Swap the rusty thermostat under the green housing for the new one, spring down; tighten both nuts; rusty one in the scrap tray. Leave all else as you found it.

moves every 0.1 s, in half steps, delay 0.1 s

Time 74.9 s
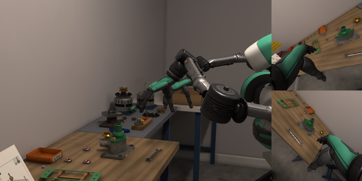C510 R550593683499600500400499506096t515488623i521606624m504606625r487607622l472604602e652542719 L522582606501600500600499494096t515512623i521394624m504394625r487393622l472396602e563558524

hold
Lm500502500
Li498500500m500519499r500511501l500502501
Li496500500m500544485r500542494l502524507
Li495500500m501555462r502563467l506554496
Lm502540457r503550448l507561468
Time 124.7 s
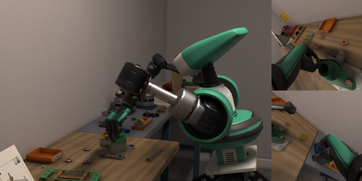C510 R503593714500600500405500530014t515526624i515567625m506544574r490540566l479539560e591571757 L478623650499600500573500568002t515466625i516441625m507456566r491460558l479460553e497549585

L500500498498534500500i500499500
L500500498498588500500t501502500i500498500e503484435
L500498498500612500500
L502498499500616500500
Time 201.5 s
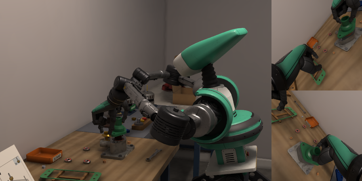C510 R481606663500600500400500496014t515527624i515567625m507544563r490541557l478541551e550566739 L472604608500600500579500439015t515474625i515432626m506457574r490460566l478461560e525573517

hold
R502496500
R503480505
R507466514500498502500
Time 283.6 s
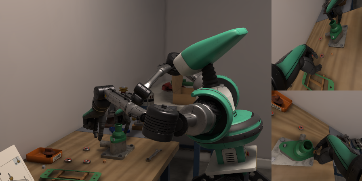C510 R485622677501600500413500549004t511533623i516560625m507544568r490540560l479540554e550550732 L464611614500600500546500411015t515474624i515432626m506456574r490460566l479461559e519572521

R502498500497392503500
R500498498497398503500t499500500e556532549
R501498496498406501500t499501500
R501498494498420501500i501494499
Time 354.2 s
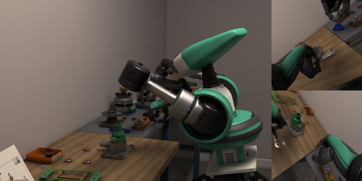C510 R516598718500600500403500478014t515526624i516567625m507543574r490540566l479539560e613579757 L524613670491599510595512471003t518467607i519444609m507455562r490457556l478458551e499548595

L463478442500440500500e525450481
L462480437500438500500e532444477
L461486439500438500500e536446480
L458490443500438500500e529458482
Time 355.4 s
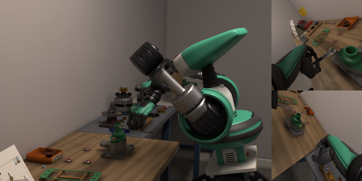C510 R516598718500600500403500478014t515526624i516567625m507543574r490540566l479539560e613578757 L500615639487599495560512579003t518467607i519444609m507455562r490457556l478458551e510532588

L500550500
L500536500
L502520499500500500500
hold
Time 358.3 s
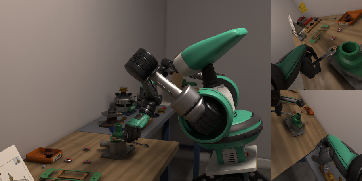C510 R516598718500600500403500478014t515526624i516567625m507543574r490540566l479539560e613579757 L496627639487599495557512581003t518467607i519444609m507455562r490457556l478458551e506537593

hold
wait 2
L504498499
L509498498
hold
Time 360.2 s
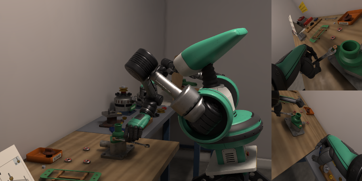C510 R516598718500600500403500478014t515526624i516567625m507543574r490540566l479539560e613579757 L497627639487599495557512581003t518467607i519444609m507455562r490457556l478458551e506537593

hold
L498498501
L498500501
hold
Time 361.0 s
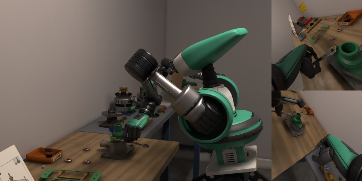C510 R516598718500600500403500478014t515526624i516567625m507543574r490540566l479539560e613579757 L495627640487599495557512581003t518467607i519444609m507455562r490457556l478458551e505538593

L496502501
L496502501
L493500502
L491498502
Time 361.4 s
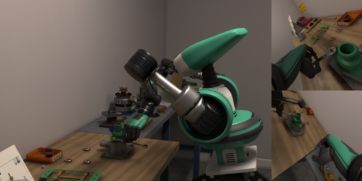C510 R516598718500600500403500478014t515526624i516567625m507543574r490540566l479539560e613579757 L494627640487599495557512581003t518467607i519444609m507455562r490457556l478458551e505538593

L493498502
L494500501
L496500501
L500498500
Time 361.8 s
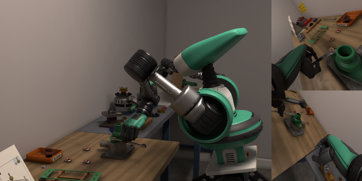C510 R516598718500600500403500478014t515526624i516567625m507543574r490540566l479539560e613579757 L493627640487599495557512581003t518467607i519444609m507455562r490457556l478458551e505538593

L502498500
hold
hold
hold
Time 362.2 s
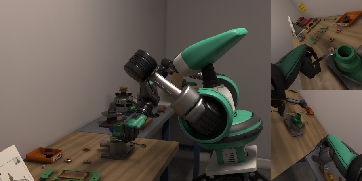C510 R516598718500600500403500478014t515526624i516567625m507543574r490540566l479539560e613579757 L493627640487599495557512581003t517467607i519444609m507455562r490457556l478458551e505538593

hold
L499500498500502500500
L496498493500514500500
L489498485498528500500
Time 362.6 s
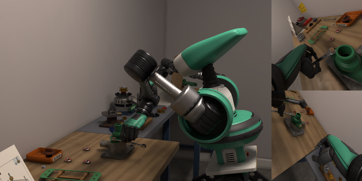C510 R516598718500600500403500478014t515526624i516567625m507543574r490540566l479539560e613579757 L493627640487599495558512581003t517467607i519444609m507455562r490457556l478458551e505538593

L486498482498534500500
L485498484500534500500
L483498484500534500500
L481498483500536502500
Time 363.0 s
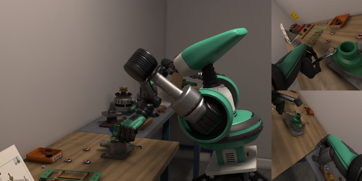C510 R516598718500600500403500478014t515526624i516567625m507543574r490540566l479539560e613579757 L490627637486599497574512566003t518467607i519444609m507455562r490457556l478458551e505537586

L483498486500536502500e496504448
L482500488500534500500e489516442
L480500489500534500500e492518438
L478500489500536500500e495522435
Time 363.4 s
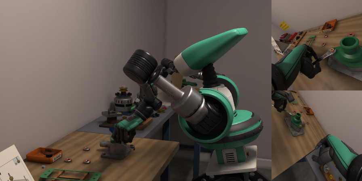C510 R516598718500600500403500478014t515526624i516567625m507543574r490540566l479539560e613578757 L487627635486599501589512544003t518467607i519444609m507455562r490457556l478458551e504538574

L478498490500536500500e494530431
L478498490500534500500e500526434
L477498492500534502500e501532436
L477498494500532502500e501538436
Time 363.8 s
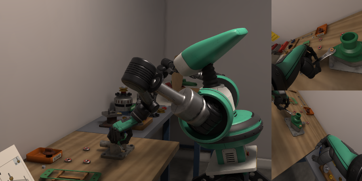C510 R516598718500600500403500478014t515526624i516567625m507543574r490540566l479539560e613578757 L483627633487599505597512520003t518467607i519444608m507455562r490457556l478458551e503543561

L483498496500520500500e502526457
Le500512482
hold
hold
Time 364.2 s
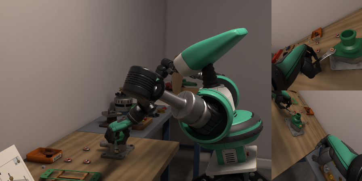C510 R516598718500600500403500478014t515526624i516567625m507543574r490540566l479539560e613579757 L480627632487599506599512504003t518468608i519444608m507455562r490457556l478458551e504548552

L492500498500502508500t499495497i501505496
L488500497501508515500t500498499i500502499e498512493
L484500498501512513500t500501500i499496502e496526481
L480500497500516508500t500502500i499494503e501528469
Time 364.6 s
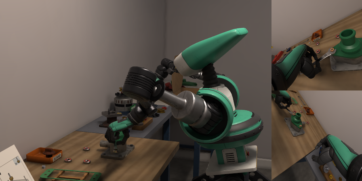C510 R516598718500600500403500478014t515526624i516567625m507543574r490540566l479539560e613578757 L479627632482598506598518501001t518468608i520449605m507455562r490457556l478458551e503549552

L475500500499526506500t500502499i500495501e507534454
L471500501500534502500t499502499i500496500e514544442
L468498503502536500500i500498500e519548439
L470500503501536502500t499499498e519548445
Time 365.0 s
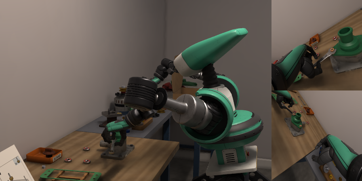C510 R516598718500600500403500478014t515526624i516567625m507543574r490540566l479539560e613579757 L475627632480598509596521483010t519473609i519442608m507455562r490457556l478458551e505556543

L470500505501536504500e520542453
L467500508501536504500t498496497e517536463
L466500512503536505500e515530471
L468500513505538505500t497495497
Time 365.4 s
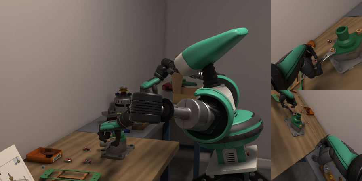C510 R516598718500600500403500478014t515526624i516567625m507543574r490540566l479539560e613578756 L471627634482597515588523458012t520474609i519441608m507455562r490457556l478458551e509565533

L468500515505538505500
L465498518504536507500t497495497
L469500519505536505500e499512498
L472498522505538505500t497494496e493510502
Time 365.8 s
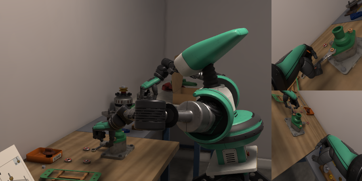C510 R516598718500600500403500478014t515526624i516567625m507543574r490540566l479539560e613579757 L466627636483596523572528436011t520474609i519441608m507455562r490457556l478458551e511568529

L474498524505538505500e490504508
L475500527507536504500t496494496e487502513
L476498531507536504500t496494496e481506518
L476498533509536504500t496494496e479520520
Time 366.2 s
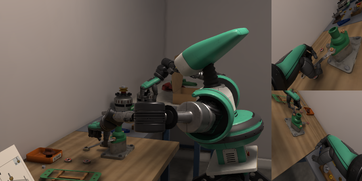C510 R516598717500600500403500478014t515526624i516567625m507543574r490540566l479539560e613578757 L463627640487594530551532421010t520473608i519441608m507455562r490457556l478458551e511570529

L479498534509536504500t496494496
L481496537510536502500t496494496
L484496539510538502500
L486496542512536503500
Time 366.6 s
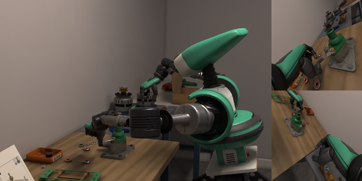C510 R516598717500600500403500478014t515526624i516567625m507543574r490540566l479539560e613579757 L461626644493593537528538412010t519472608i519441608m507455562r490457556l478458551e507576532

L490496535510524502500
L494496525
L497496522502502499500t495493495
hold
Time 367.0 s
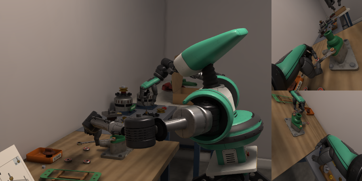C510 R516598717500600500403500478014t515526624i516567625m507543574r490540566l479539560e613579757 L460626647499590543512542410010t520473608i519441608m507455562r490457556l478458551e504583535

Lt494493495
L496496526502508499500
L497496530502516500500
L496496532502518500500
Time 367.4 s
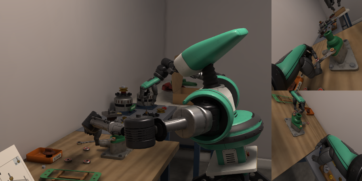C510 R516598717500600500403500478014t515526624i516567625m507543574r490540566l479539560e613579757 L460626648500590543510543410009t519472608i519441608m507455562r490457556l478458551e504583536

L496496534502518499500
L497496530502514499500
hold
hold
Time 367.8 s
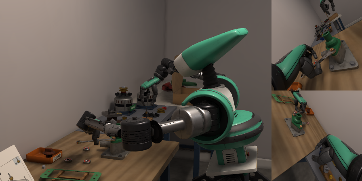C510 R516598717500600500403500478014t515526624i516567625m507543574r490540566l479539560e613579757 L460626650505590543499544410009t519472608i519441608m507455562r490457556l478458551e501586540

L499496529502504499500t494493495
L499496531504506499500
L500496533504508499500
L500496535505508497500
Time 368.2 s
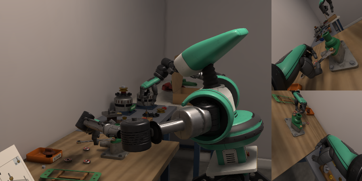C510 R516598717500600500403500478014t515526624i516567625m507543574r490540566l479539560e613579757 L460626650506589544496545411010t520472608i519441608m507455562r490457556l478458551e501587540

L500496535504506499500t493492495
hold
hold
L499498531492474498500t492492495e501470496
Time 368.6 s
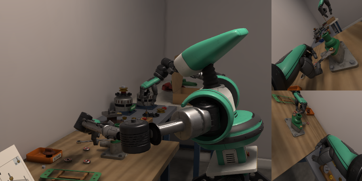C510 R516598717500600500403500478014t515526624i516567625m507543574r490540566l479539560e613579757 L460626650507589546493546412010t520473608i519441608m507455562r490457556l478458551e500588541

L498498526484448496500e508436485
L499496522483458496500
L497496520481482495500t493492496
L494498515479494495500
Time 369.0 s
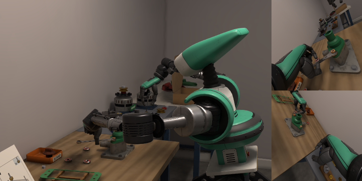C510 R516597717500600500402500478014t515526624i516567625m507543574r490540566l479539560e613578757 L460626650499593538516538409010t516472608i519441608m507455562r490457556l478458551e502579538

L493498513479498495500t497492496
L493498511484500496500
L495496513492500498500t497493496
Lt498493496
